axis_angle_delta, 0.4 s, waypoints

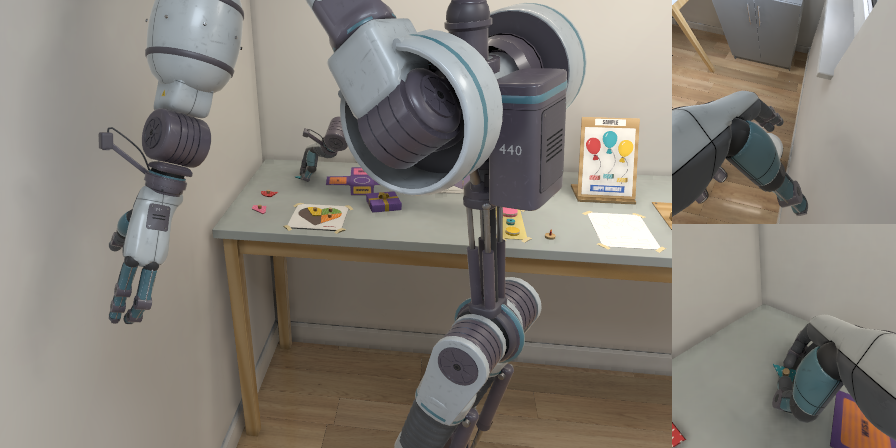R 837 -472 3, 31 31 -90, 71 -71 0, 6, tips 25 39 132, 27 78 135, 9 54 93. L 365 512 272, 58 18 -80, 75 -51 42, 119, tips 21 14 152, 30 -130 154, 6 -130 154. Base. Camera -440 938 788, 56 -69 -45, -79 -62 -2

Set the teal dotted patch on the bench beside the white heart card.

right position: 0.0 -0.1 0.0; rotation: -0.59 -0.60 -0.55 0.1; gripper: 0.5; thumb: -0.1 0.3 0.1; index: 0.0 -0.3 0.0; middle: 0.0 0.0 0.0
left position: 0.0 0.0 0.0
base: 0.0 0.0 0.0
